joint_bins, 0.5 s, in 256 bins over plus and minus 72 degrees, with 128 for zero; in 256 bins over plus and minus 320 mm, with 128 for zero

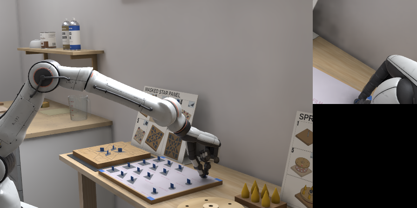R joints 50 27 87 26 34 -58, 591 -501 47, 10 -4 -99, 89 -44 11, 0, tips 22 58 176, 24 75 178, 9 62 94, -14 58 84, -30 58 76. Torso joints 411. Base. Camera -714 -1311 563, 78 61 -17, 61 -79 -3

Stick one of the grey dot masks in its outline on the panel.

117 110 146 118 122 148 0 128 128 128 128 128 128 128 129 126 128 129 127 128 129 127 128 128 128 128
